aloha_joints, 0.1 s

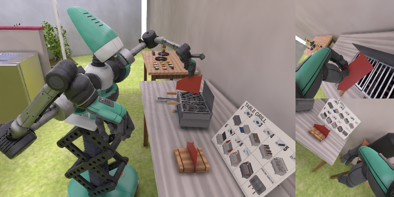R joints 141 102 -87 107 -73 100 167, 345 -457 365, 0 0 -100, 91 42 0, 32, tips 15 23 124, 24 71 126, 6 71 125, -10 41 66, -21 40 60. L joints 142 41 -121 100 81 -108 116, 525 284 310, 5 13 -99, -30 -94 -14, 0, tips 15 -41 123, 22 -53 125, 7 -50 124, -10 -43 56, -22 -42 51. Torso joints 226. Base. Camera 543 -854 709, -22 86 -45, 97 26 2
[2.485, 0.719, -2.112, 1.743, 1.422, -1.885, 2.026, 0.00, 0.015, -0.041, 0.123, 0.022, -0.053, 0.125, 0.007, -0.050, 0.124, -0.010, -0.043, 0.056, -0.022, -0.042, 0.051, 2.467, 1.780, -1.513, 1.863, -1.282, 1.743, 2.918, 0.34, 0.015, 0.023, 0.124, 0.024, 0.071, 0.126, 0.006, 0.071, 0.125, -0.010, 0.041, 0.066, -0.021, 0.040, 0.060, 0.226, 0.000, 0.000, 0.000]

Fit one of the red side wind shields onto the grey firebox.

[2.499, 0.760, -2.169, 1.684, 1.410, -1.898, 2.024, 0.00, 0.018, -0.074, 0.105, 0.019, -0.035, 0.117, 0.004, -0.032, 0.113, -0.011, -0.042, 0.056, -0.021, -0.041, 0.052, 2.467, 1.780, -1.513, 1.863, -1.282, 1.744, 2.917, 0.34, 0.015, 0.023, 0.124, 0.024, 0.071, 0.126, 0.006, 0.070, 0.125, -0.010, 0.041, 0.065, -0.021, 0.040, 0.060, 0.226, 0.000, 0.000, 0.000]
